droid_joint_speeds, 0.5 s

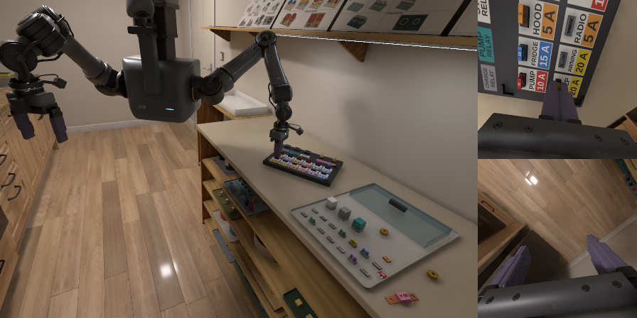R joints 136 5 -132 70 -75 54 145, 566 -113 280, 0 0 -100, 0 100 0, 94. L joints 43 145 -83 133 -48 12 -31, 68 573 54, 0 0 -100, 90 -44 0, 4. Torso joints 600. Base. Camera 1123 503 572, -88 -9 -47, -13 99 5

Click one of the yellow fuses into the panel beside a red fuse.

[0.00, 0.00, 0.00, 0.00, 0.00, 0.00, 0.00, 0.00, 0.01, -0.04, -0.04, -0.01, 0.02, -0.05, 0.00, 1.00, -0.001, 0.000, 0.000, 0.000]
